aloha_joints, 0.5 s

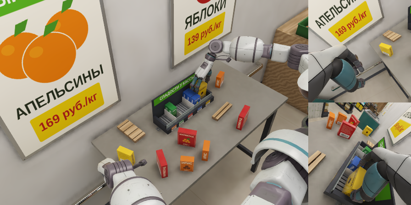R joints 83 46 -76 76 111 -67 -73, 761 -237 121, 7 3 -100, -2 100 2, 77, tips 22 9 153, 34 106 155, 9 106 155. L joints 47 109 -47 119 85 -37 23, 507 577 274, 0 0 -100, -100 1 0, 20, tips 21 -38 153, 34 -78 154, 9 -79 155. Torso joints 539. Base. Camera -105 829 1338, 55 -44 -70, -66 -75 -5
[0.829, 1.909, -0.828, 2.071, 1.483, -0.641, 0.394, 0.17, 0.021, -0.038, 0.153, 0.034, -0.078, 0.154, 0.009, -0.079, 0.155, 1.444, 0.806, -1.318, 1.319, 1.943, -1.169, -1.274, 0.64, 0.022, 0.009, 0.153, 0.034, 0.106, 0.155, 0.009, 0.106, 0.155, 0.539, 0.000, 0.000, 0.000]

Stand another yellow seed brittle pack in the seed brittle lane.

[0.828, 1.908, -0.829, 2.070, 1.484, -0.640, 0.393, 0.17, 0.021, -0.038, 0.153, 0.034, -0.078, 0.154, 0.009, -0.079, 0.155, 1.443, 0.797, -1.316, 1.303, 1.940, -1.169, -1.282, 0.52, 0.022, 0.030, 0.152, 0.033, 0.096, 0.155, 0.009, 0.095, 0.153, 0.539, 0.000, 0.000, 0.000]
